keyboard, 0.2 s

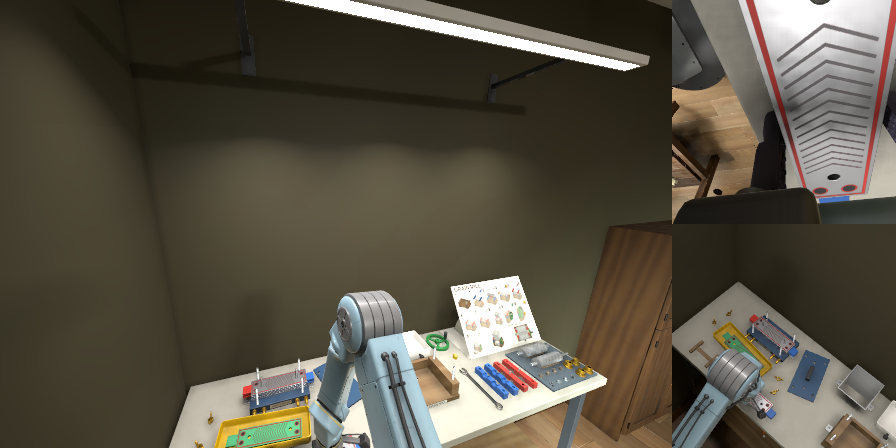R -18 759 450, 0 100 -1, -29 0 96, 59. Base. Camera 773, 0 21 98, 100 0 0

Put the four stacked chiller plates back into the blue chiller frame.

> x37
